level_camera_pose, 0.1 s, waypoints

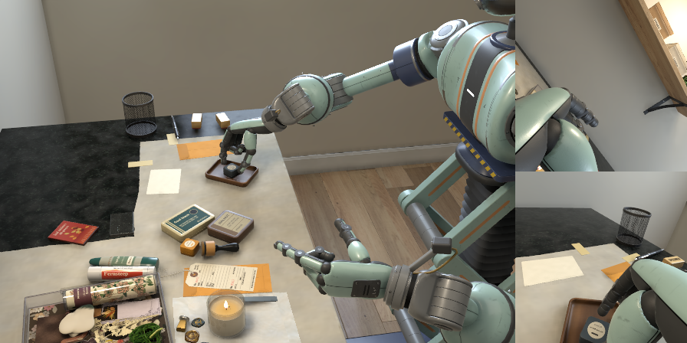R -68 790 1271, -32 91 -27, -76 -7 65, 22, tips 15 21 124, 15 73 126, 6 43 74, -10 40 66. L 75 610 767, -51 -8 86, 86 3 52, 68, tips 15 10 124, 16 -102 125, 6 -44 75, -10 -40 67. Camera 822, -1 54 84, 100 1 0
R483698568468591473424493565022t500500500i500500500m500500500r500500500 L519653442449492586586503552068t500500500i500500500m500500500r500500500

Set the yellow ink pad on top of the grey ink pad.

R483690568468591473424493565022i500499500m500500499r500500499 L515654445446500584584501554055t500490501i500510501
